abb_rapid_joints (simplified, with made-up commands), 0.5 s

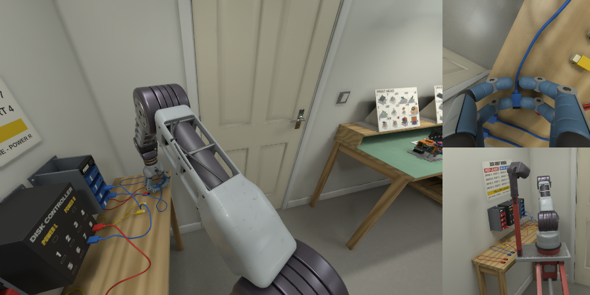R joints 0 56 76 0 54 -94, 927 -7 826, -12 -1 -99, -7 100 0, 8, tips 19 -12 131, 18 12 131, -18 13 131, -18 -14 131. Torso joints 419. Base. Camera 276 132 1414, 65 -56 -51, -65 -76 0
MoveAbsJ [0.5,56.4,76.2,-0.5,54.4,-94.2], v10, fine, tool0;
g_MoveTo 7.5;
Set_thumb [18.7,-11.6,130.8];
Set_index [18.4,12.0,130.9];
Set_middle [-18.4,13.3,131.2];
Set_ring [-18.4,-13.6,131.2];
Set_torso [418.9];
Set_base [0.0,0.0,0.0];

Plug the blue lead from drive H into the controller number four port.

MoveAbsJ [0.4,56.4,76.3,-0.7,54.2,-94.0], v10, fine, tool0;
g_MoveTo 19.7;
Set_thumb [18.7,-17.6,130.8];
Set_index [18.4,17.6,130.9];
Set_middle [-18.4,12.5,127.1];
Set_ring [-18.4,-12.2,126.8];
Set_base [0.0,-0.1,0.0];
